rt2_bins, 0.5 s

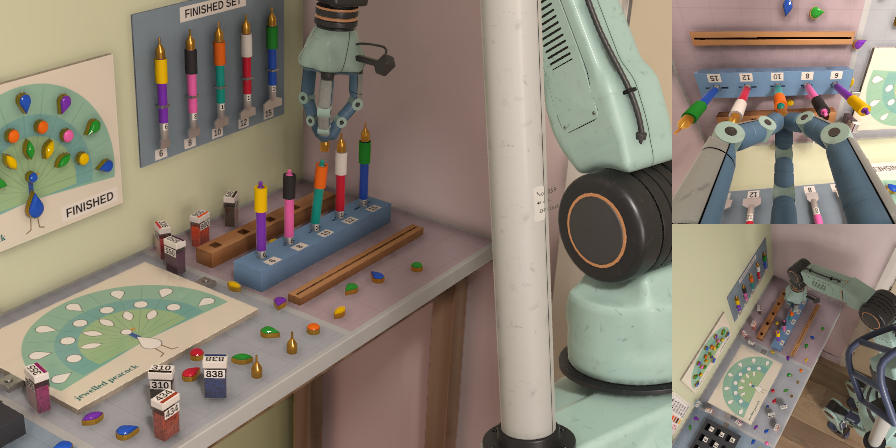R 498 29 195, 1 9 -100, 23 97 9, 0, tips 0 -8 147, 7 4 147, -6 3 147. Camera -739 886 733, 74 -53 -41, -57 -82 2

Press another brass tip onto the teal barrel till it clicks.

0 130 129 116 125 121 128 255 128 128 128 128 128 128 127 128 128
